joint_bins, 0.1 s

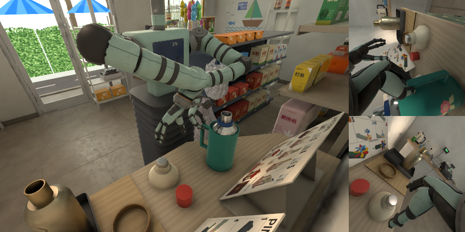R joints 94 55 -102 113 -134 124 -48, 387 -245 203, 0 0 -100, -17 -99 0, 81, tips 13 -8 104, 18 86 105, 3 86 106. L joints 68 23 -88 118 34 -89 54, 377 -74 159, 69 15 -71, -22 98 0, 12, tips 12 -25 104, 17 -49 105, 3 -50 105. Torso joints 392. Base. Camera 746 -506 559, -68 52 -53, 63 78 -4

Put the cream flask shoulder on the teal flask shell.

118 130 128 124 128 125 138 254 128 128 128 128 128 128 128 128 128 128 128 128 128 128 128 128 0 128 128 128 128 128 128 128 128 128 128 128 128 128
